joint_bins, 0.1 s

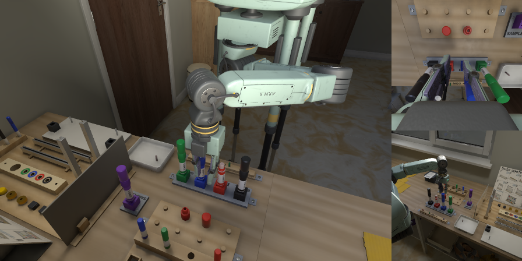R joints -72 102 77 108 75 98 130, 666 131 882, 1 0 -100, 21 -98 0, 27. Torso joints 562. Base. Camera 1020 357 1355, -64 -46 -62, -57 82 -2

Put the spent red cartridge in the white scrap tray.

118 128 122 137 124 130 128 58 128 128 128 128
